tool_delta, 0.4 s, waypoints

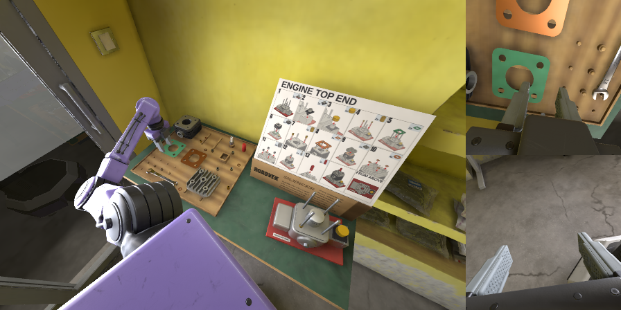R 83 1003 -391, -61 57 -55, -68 0 74, 94. L -316 589 551, 1 100 1, -45 1 -89, 39. Base. Head 48 50. Camera 1489, 0 77 64, 100 0 0

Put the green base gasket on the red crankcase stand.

R500500500 L489492554499500501500 B500500500
